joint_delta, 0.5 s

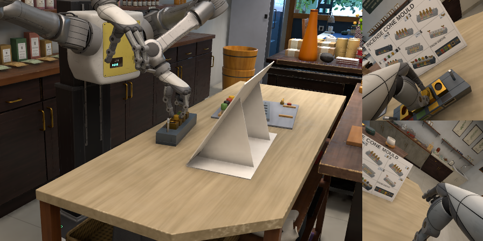R joints 92 103 -74 98 -81 67 -162, 561 -451 1144, 0 0 -100, 100 0 0, 104, tips 9 -10 133, 25 112 135, 6 113 135, -11 113 131. L joints 112 14 -101 115 73 -84 144, 506 -139 916, -1 1 -100, -95 -32 1, 6, tips 16 -35 134, 17 -67 135, 7 -48 70, -11 -46 62. Torso joints 650. Base. Camera 1300 -1254 1337, -54 78 -31, 81 58 4

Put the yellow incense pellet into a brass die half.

Rt500500500i500500500m500500500r500500500 L500500500500500500500501t500501500i500499500m500500500r500500500 B500500500
